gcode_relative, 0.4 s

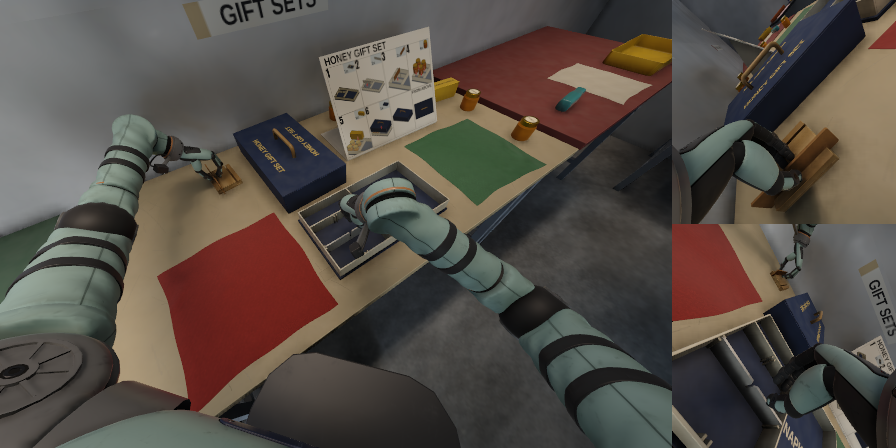R 477 62 74, 20 -11 -97, 63 77 5, 13, tips 12 26 104, 18 52 106, 3 52 105. L 592 528 37, 0 0 -100, -78 63 0, 13, tips 13 -25 104, 18 -51 105, 4 -50 105. Base. Camera 165 21 509, 55 16 -82, 22 -97 -4

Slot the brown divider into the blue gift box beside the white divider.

T2 G91 G1 X0.0 Y0.0 Z-0.4 A0.0 B0.0 C0.0 S0.9
T2 M100 (thumb) -0.3 -4.0 0.1
T2 M100 (index) 0.0 5.7 0.2
T2 M100 (middle) 0.0 5.5 0.2
